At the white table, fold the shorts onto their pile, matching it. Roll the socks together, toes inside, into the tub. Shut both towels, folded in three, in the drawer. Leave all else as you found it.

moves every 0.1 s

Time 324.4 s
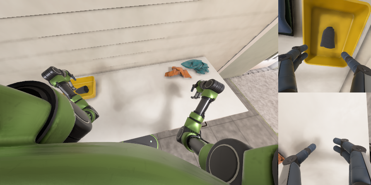C562 R614674337501600500492500400045t500468645i512531647m488531647e570651251 L358669359499600502474498597088t500553645i512448647m488448646e419645283

B505485508
B507476513
B509468517
B512460522
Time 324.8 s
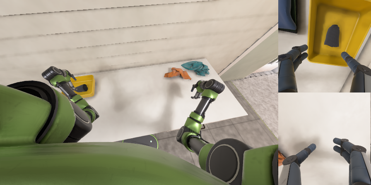C562 R615674337500600500492500400045t500468645i512531647m488531647e569650251 L359669359499600502474498597088t500553645i512448647m488448646e418645283

B514453525
B516447529
B518442532
B520438535
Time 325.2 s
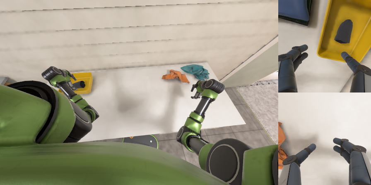C562 R614674337500600500492500400045t500468645i512531647m488531647e568651251 L358669359499600502474498597088t500553645i512448647m488448646e417645284

B521434536
B522431537
B522429539
B522428540
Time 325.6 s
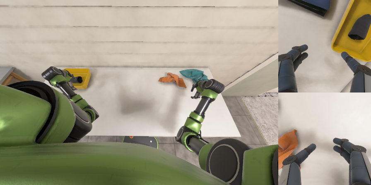C562 R614674337500600500492500400045t500468645i512531647m488531647e567651250 L358669359499600502474498597088t500553645i512448647m488448646e416645284

B522428539
B522430538
B522433537
B521436536
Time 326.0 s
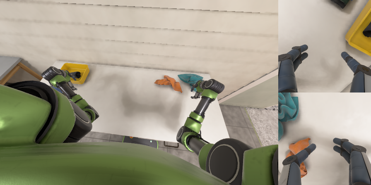C562 R613674338500600500492500400045t500468645i512531647m488531647e567651251 L357669359499600502474497597088t500553645i512448647m488448646e415645284

B519440533
B517445530
B515451527
B512457523
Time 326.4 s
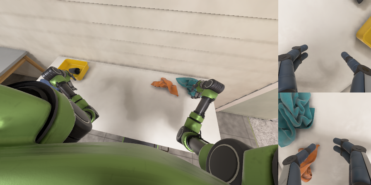C562 R613674337500600500492500400045t500468645i512531647m488531647e567651251 L357669359499600502474497597088t500553645i512448647m488448646e416645283

B510464519
B508472515
B506481511
B503489506
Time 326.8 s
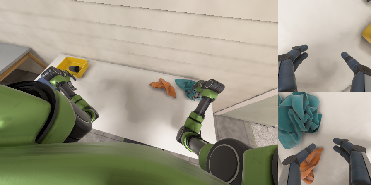C562 R613674337500600500492500400045t500468645i512531647m488531647e568651251 L357669359499600502474497597088t500553645i512448647m488448646e417645283

hold
hold
hold
hold
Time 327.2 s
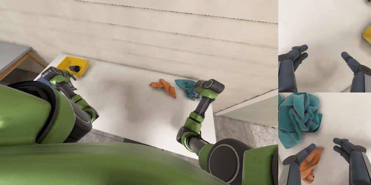C562 R614674337500600500492500400045t500468645i512531647m488531647e571651251 L358669359499600502474498597088t500553645i512448647m488448646e419645283

hold
hold
R499500499500498500500 L511497502500502500500t500492500i500507500m500508500
R496499499500496500500 L521496505500504500500t500488500i500512500m500512500
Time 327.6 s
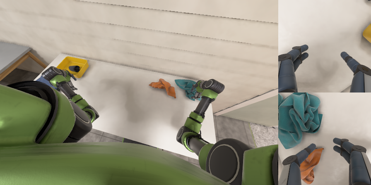C562 R614674337500600500492500400045t500468645i512531647m488531647e570651251 L358669359499600502474498597086t500552646i512449647m488449646e418645283

R493500499501493500500 L538493509501506500500t500488500i500512500m500512500
R491500500501491500500 L550492512501508500500t500498500i500502500m500502500
R490501500501489501500 L559491514501510500500t500492500i500506500m500506500
R489501500501488501500 L561490516501511500500t500498500i500501500m500502500
